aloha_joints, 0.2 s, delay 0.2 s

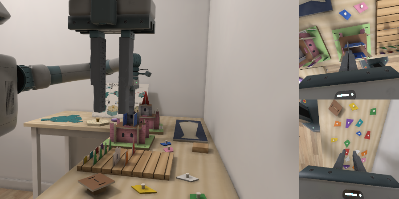R joints 140 57 -125 91 -65 98 -47, 561 -458 288, 0 0 -100, 96 -27 0, 30. L joints 101 52 -89 105 99 -97 -139, 580 305 150, 0 0 -100, -23 -97 0, 2. Torso joints 590. Base. Camera 600 -832 340, 6 99 -11, 100 -6 3
[1.761, 0.907, -1.548, 1.840, 1.727, -1.701, -2.426, 0.02, 2.435, 0.998, -2.178, 1.592, -1.142, 1.716, -0.812, 0.23, 0.590, 0.000, 0.000, 0.000]

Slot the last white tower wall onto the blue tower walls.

[1.772, 0.907, -1.569, 1.840, 1.731, -1.688, -2.427, 0.14, 2.434, 0.999, -2.179, 1.594, -1.143, 1.714, -0.811, 0.23, 0.591, 0.000, 0.000, 0.000]
